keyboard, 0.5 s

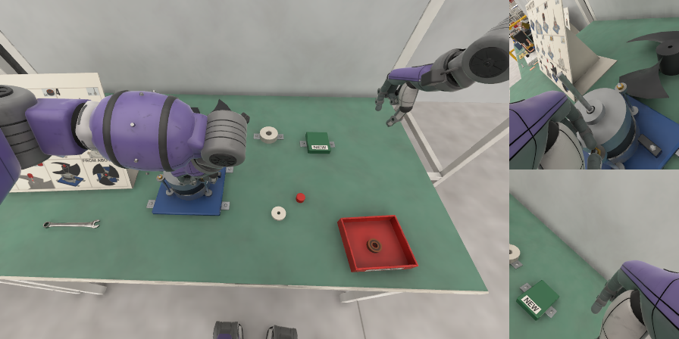R 304 336 395, 0 100 0, -15 0 99, 22, tips 15 21 124, 15 73 126, 7 43 74, -10 40 66. L -129 448 282, 6 100 4, 96 -5 -29, 1, tips 17 -33 106, 19 -55 108, 7 -44 74, -10 -40 66. Base. Head 4 55. Camera 538, 0 82 57, 100 0 0

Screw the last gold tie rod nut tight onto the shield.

L> a1 w2 e27 x1 thumb 1 -5 -2 index 1 0 -2 middle 0 0 -3 ring 0 1 -4
